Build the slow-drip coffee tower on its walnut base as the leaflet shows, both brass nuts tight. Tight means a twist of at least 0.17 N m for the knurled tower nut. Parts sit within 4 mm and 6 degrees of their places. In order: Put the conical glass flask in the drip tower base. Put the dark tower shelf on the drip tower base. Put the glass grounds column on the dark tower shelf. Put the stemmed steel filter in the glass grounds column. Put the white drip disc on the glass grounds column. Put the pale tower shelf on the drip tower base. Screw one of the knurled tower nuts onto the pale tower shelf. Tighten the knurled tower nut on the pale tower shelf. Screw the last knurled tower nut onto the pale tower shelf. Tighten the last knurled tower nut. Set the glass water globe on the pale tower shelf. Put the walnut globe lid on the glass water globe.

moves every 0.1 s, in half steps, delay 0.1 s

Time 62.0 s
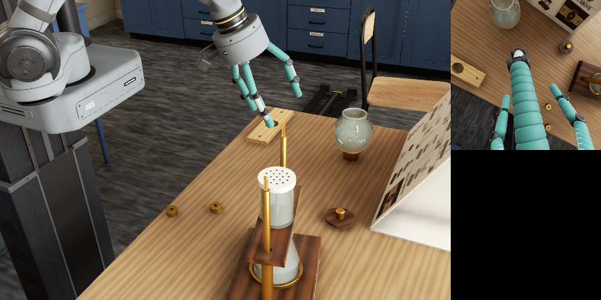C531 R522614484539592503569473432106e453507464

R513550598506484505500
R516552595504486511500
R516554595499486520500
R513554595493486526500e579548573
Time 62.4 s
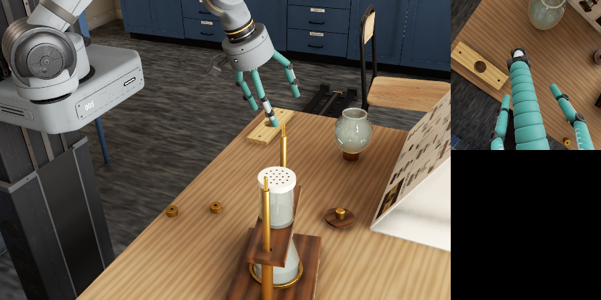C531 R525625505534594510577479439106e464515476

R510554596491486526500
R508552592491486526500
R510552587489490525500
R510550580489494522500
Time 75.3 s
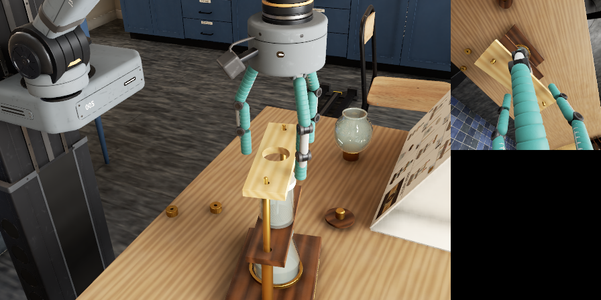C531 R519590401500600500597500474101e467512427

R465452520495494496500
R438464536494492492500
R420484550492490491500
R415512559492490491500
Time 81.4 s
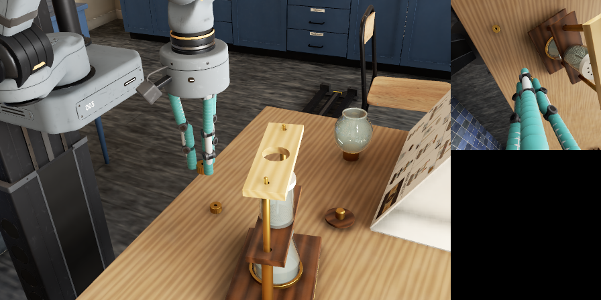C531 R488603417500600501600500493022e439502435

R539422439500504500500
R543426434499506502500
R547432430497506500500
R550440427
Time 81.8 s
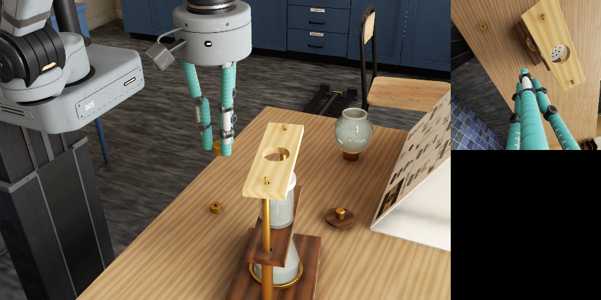C531 R497586404500600501599500490022e444502431

R554448425499502502500
R554462425
R552476434
R535494456
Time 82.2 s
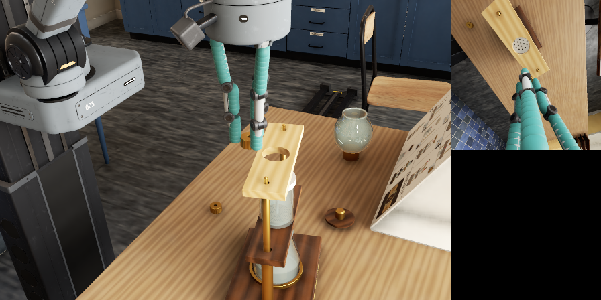C531 R508576388500600501599500489022e459509423

R517506477
R505506491
R501502496
hold
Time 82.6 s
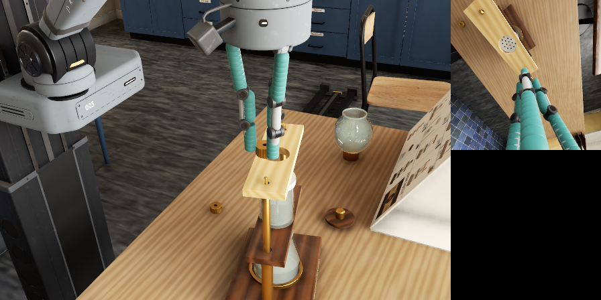C531 R511576384500600500599500489022e466515419

hold
R500514500
R500530500e490508494
R501538498
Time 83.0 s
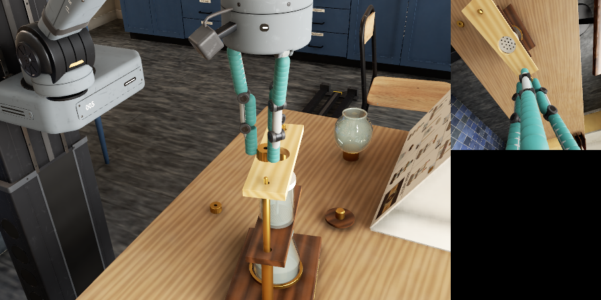C531 R511578384499600500599500489022e466515419

R500536497500500497500
R500528500
R500518500
R500512500
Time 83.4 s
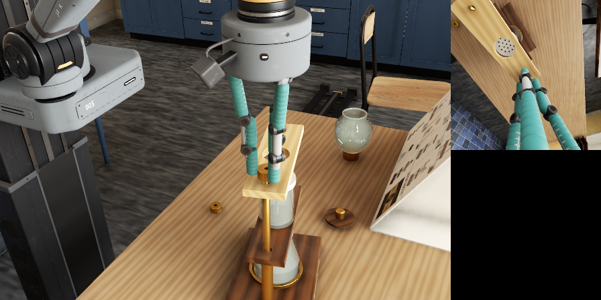C531 R512585383501600500599499489022e463516418

R500516500
hold
hold
hold
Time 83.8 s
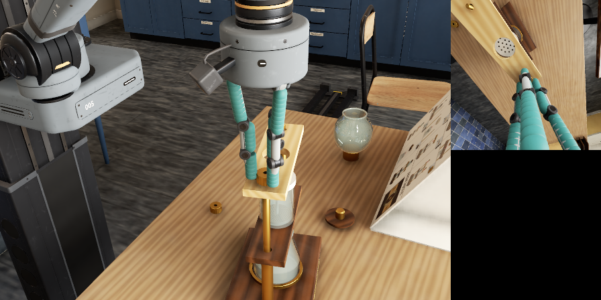C531 R511587384501600500599499488022e463516417

R503504500500544500500
R503504500500588500500
R503504500500604500500
R503504500500606500500
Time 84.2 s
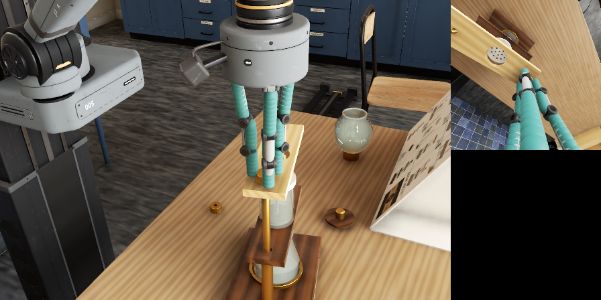C531 R511587383501600500586499449022e463516417

R502504501500606500500
R502504501500606500500e498506499
R502504501500606500500
R502504501500606500500
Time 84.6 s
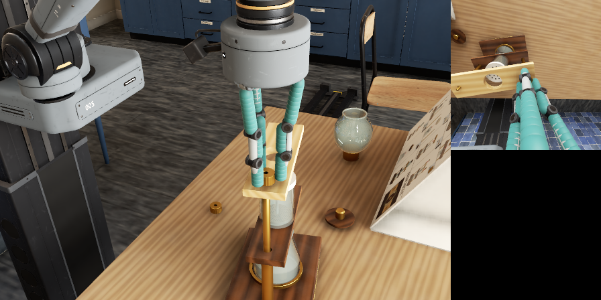C531 R511587383500600500525500403022e463517417

R502504501500608500500
R502504501498608499500
R502504501498606499500e496504499
R502504501500606500500
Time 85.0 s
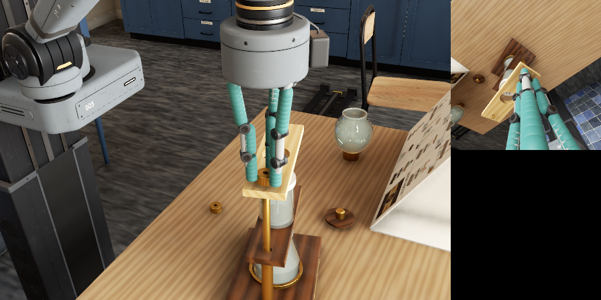C531 R511587383501600500448500415022e463516417

R502504501500606500500
R502504501500608500500
R502504501500606500500
R502504504500606500500
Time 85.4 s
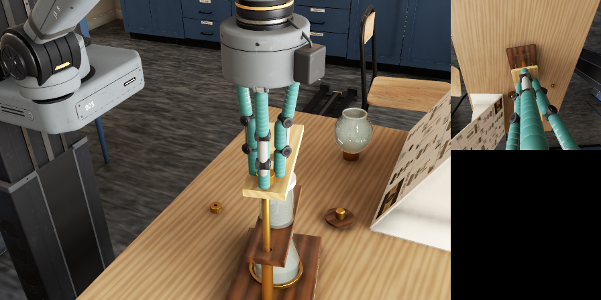C531 R511587383500600500403500477022e463517417

R502504504500606500500e497506497
R503504503500608500500
R503504503498606499500
R503504503500606500500
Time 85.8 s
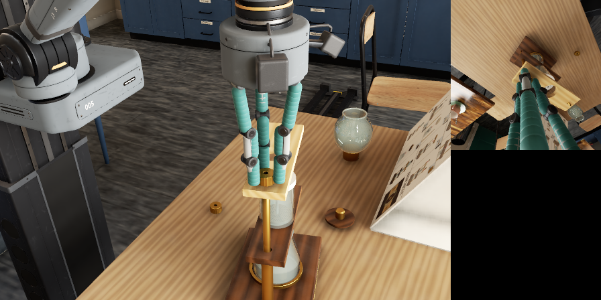C531 R511587383500600500415500553022e463518417

R503504503500606500500
R503504503500606500500
R503504503500606500500e498508499
R503504503500606500500
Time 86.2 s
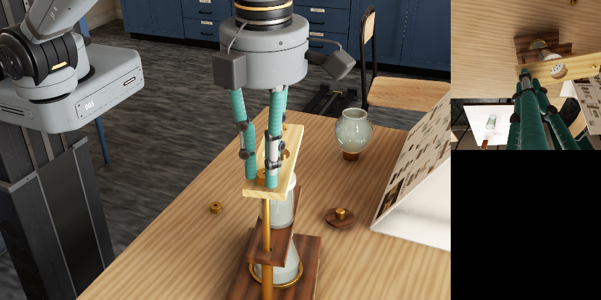C531 R511587383501600500479500598022e463518417

R503504503500606500500
R503504503500606500500
R502504501500606500500
R502504501499600502500e497510500
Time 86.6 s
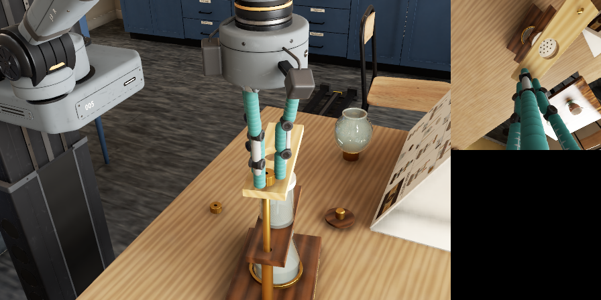C531 R511587383501600500555499584022e462519416

R502504501499562502500
R502504501500524500500
hold
hold
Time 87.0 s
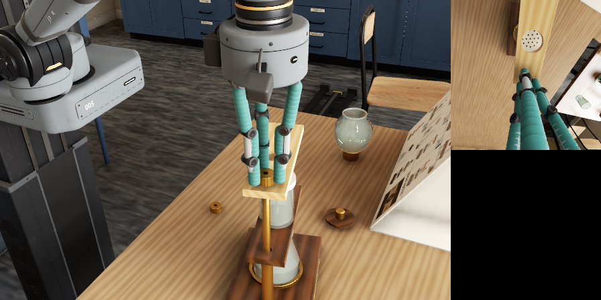C531 R511587383501600500582500558022e462520416

R502504501500500500510
hold
hold
hold
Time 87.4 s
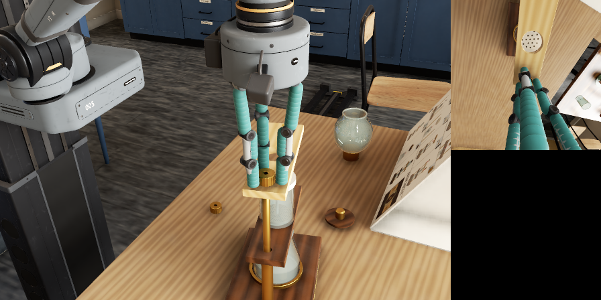C531 R511588384500600500582500558032e462520416

R500498500500492500500
R500498500500454500500
R500500500500414500500
R500500500500394500500
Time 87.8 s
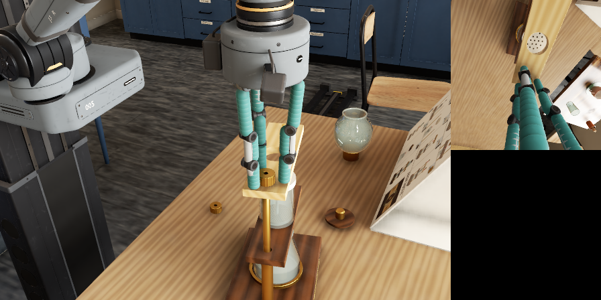C531 R511587384501600500566500575032e462519416

R500500500502390501500
R500500500502390501500
R501500498500388500500
R500500500500388500500e499500502
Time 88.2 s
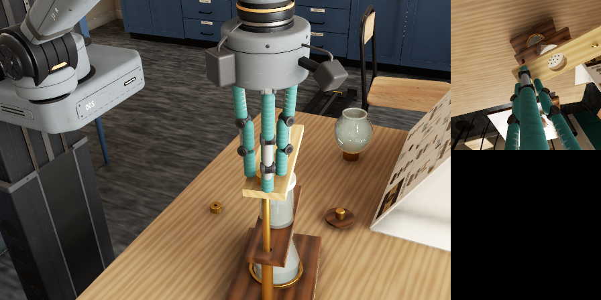C531 R511587384500600500490500599032e463518417

R499500502500390500500
R500500500500390500500
R501498498502390501500
R500500500502388501500
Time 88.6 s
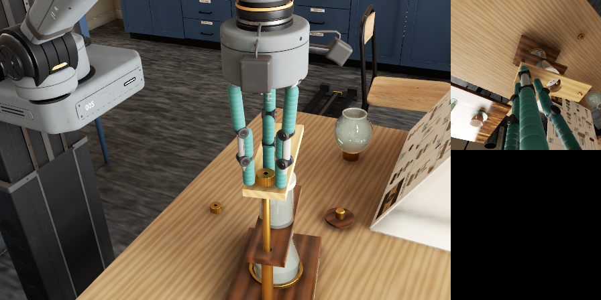C531 R511587384500600500419501559032e462517417

R500500500500390500500
R500500500500390500500e498504499
R500498500502390501500
R500500500502390501500
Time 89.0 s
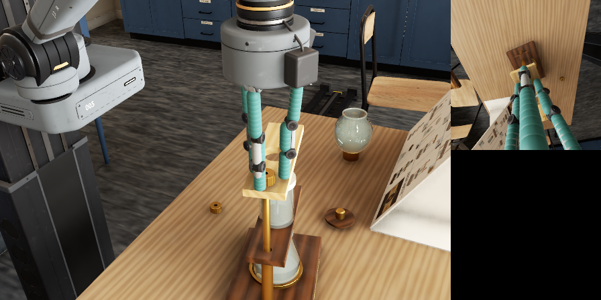C531 R511587384500600499402500480032e463517417

R500500500502390501500
R500500500502390501500
R500500500502390501500
R500500500500390500500
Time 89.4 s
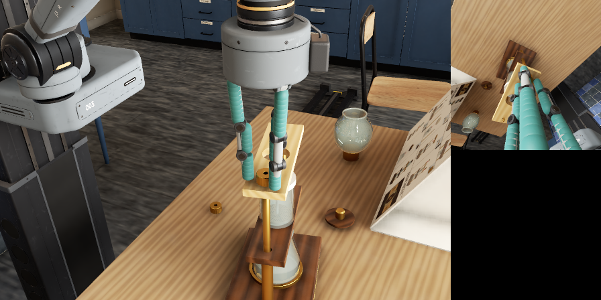C531 R511587384500600500448500415032e463517417

R500500500500388500500
R499500502502390501500e500506497
R500500500502390501500
R501500498502390501500
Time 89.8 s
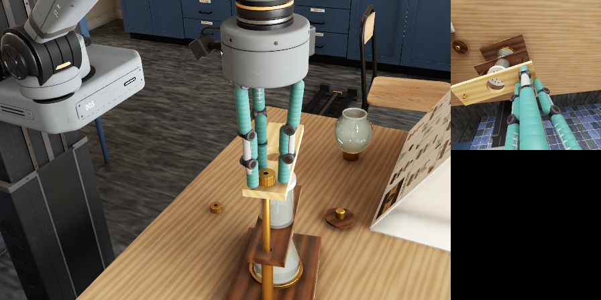C531 R511587384500600500528500404032e463516418

R500500500502390501500
R500500500500390500500
R500500500500390500500
R500498500500390500500
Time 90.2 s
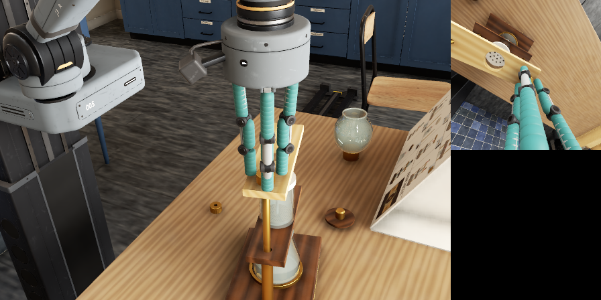C531 R511587384501600500590499456032e463516418

R500500500502396501500
R500500500502436501500e500506497
R500500500500478500500
hold
